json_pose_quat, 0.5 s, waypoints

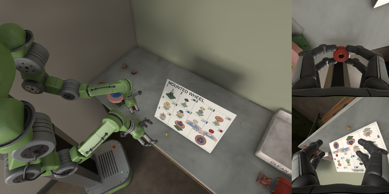R 453 -209 214, 54 -14 -83, 18 98 -5, 90, tips 19 -53 146, 18 53 146, -18 53 147, -18 -53 147. L 430 55 82, 1 0 -100, 14 -99 1, 18, tips 18 19 129, 18 -16 129, -18 -14 130, -18 17 130. Base. Camera 365 -520 1017, 16 55 -82, 91 -40 -8
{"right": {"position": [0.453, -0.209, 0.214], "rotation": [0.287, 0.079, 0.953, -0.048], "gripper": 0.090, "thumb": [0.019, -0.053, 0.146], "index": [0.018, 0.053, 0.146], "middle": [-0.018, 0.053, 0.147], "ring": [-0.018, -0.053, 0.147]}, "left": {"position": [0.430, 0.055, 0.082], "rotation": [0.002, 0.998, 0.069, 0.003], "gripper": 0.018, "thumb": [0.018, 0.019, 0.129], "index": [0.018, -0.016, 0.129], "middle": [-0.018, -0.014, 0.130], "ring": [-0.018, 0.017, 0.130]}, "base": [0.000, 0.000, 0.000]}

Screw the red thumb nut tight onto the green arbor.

{"right": {"rotation": [0.287, 0.080, 0.953, -0.048], "index": [0.018, 0.054, 0.146], "middle": [-0.018, 0.054, 0.146]}, "left": {"position": [0.396, 0.159, 0.134], "rotation": [-0.001, 0.993, 0.116, 0.000], "gripper": 0.003, "thumb": [0.018, 0.015, 0.127], "index": [0.018, -0.005, 0.124], "middle": [-0.018, -0.004, 0.124], "ring": [-0.018, 0.005, 0.124]}}
